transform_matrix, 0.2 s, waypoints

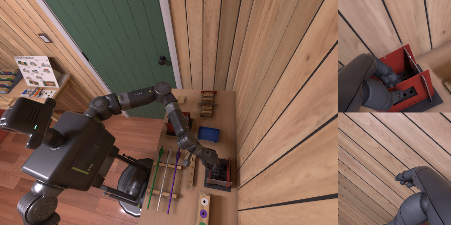R 410 -195 451, 17 98 11, 96 -19 19, 96, tips 15 -12 123, 21 106 124, 4 106 125, -13 107 122, -28 104 102. L 582 163 111, 13 -24 -96, -99 -13 -10, 0, tips 15 -39 124, 24 -52 125, 6 -52 126, -10 -43 56, -22 -42 51. Base. Camera 590 -54 981, -32 47 -82, 93 33 -17
right matrix: -0.209 0.964 0.167 0.410 -0.073 -0.186 0.980 -0.195 0.975 0.192 0.110 0.451; gripper: 0.096; thumb: 0.015 -0.012 0.123; index: 0.021 0.106 0.124; middle: 0.004 0.106 0.125; ring: -0.013 0.107 0.122; little: -0.028 0.104 0.102
left matrix: 0.099 -0.987 0.129 0.582 -0.963 -0.127 -0.238 0.163 0.251 -0.100 -0.963 0.111; gripper: 0.000; thumb: 0.015 -0.039 0.124; index: 0.024 -0.052 0.125; middle: 0.006 -0.052 0.126; ring: -0.010 -0.043 0.056; little: -0.022 -0.042 0.051
base: 0.000 0.000 0.000

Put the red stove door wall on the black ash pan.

right matrix: -0.208 0.964 0.168 0.411 -0.073 -0.187 0.980 -0.195 0.975 0.192 0.109 0.451
left matrix: 0.099 -0.987 0.127 0.581 -0.963 -0.127 -0.238 0.163 0.251 -0.099 -0.963 0.112; gripper: 0.003; thumb: 0.015 -0.036 0.124; index: 0.024 -0.058 0.127; middle: 0.007 -0.055 0.126; little: -0.021 -0.041 0.051
